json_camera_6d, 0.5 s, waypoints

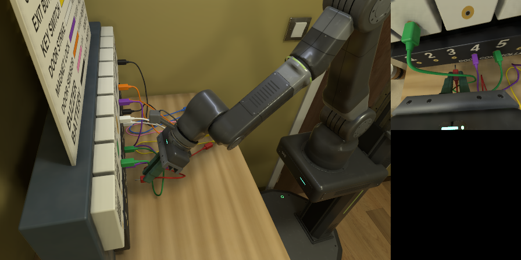R -116 111 683, -64 69 33, -22 -58 78, 13. Camera 643, 7 -73 -68
{"arm": {"position": [-0.116, 0.111, 0.683], "rotation": [-0.733, -0.431, -0.526, -0.221, -0.580, 0.784], "gripper": 0.013}}

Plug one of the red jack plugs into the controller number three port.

{"arm": {"position": [-0.128, 0.125, 0.690], "rotation": [-0.729, -0.435, -0.528, -0.223, -0.579, 0.784], "gripper": 0.000}}
